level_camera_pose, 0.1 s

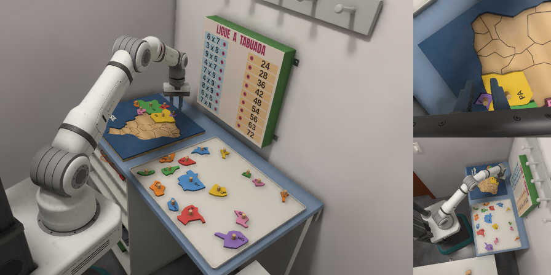R -60 741 1270, 3 99 -11, -98 0 -20, 26. Camera 1580, 6 57 82, 99 -10 0
R485685567503599489402500480026

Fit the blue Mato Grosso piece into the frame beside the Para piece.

R489684551503600492408500461030
